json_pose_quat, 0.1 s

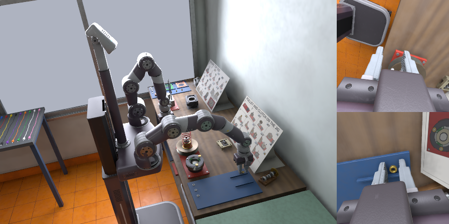R 576 -208 21, -1 -1 -100, 100 2 -1, 26. L 234 189 130, 0 0 -100, 99 17 0, 39. Base. Camera 43 -1288 1188, 12 84 -53, 97 -21 -11
{"right": {"position": [0.576, -0.208, 0.021], "rotation": [0.001, 0.702, 0.713, -0.005], "gripper": 0.026}, "left": {"position": [0.234, 0.189, 0.130], "rotation": [0.002, 0.646, 0.764, 0.001], "gripper": 0.039}, "base": [0.000, 0.000, 0.000]}

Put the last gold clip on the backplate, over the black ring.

{"right": {"position": [0.575, -0.209, 0.021], "rotation": [0.002, 0.702, 0.712, -0.002], "gripper": 0.000}, "left": {"position": [0.233, 0.189, 0.130]}}
